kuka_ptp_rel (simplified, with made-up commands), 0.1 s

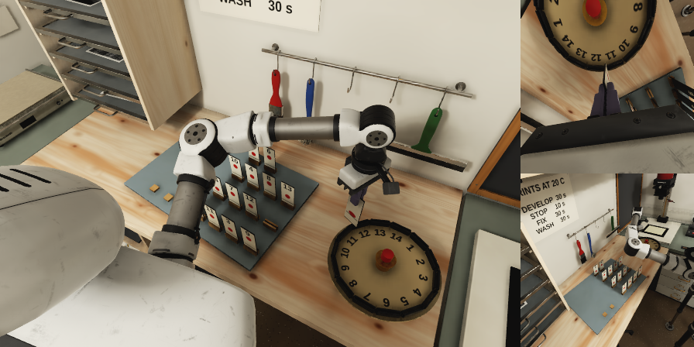R joints -14 108 78 96 71 100 43, 641 -299 211, 0 0 -100, -78 62 1, 2. Torso joints 646. Base. Camera 119 -261 844, 63 25 -74, 31 -95 -5

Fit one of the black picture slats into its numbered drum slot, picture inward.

PTP_REL {A1 4.81, A2 0.28, A3 1.23, A4 -4.88, A5 0.65, A6 0.32, A7 1.54}
GRIP(0.4)
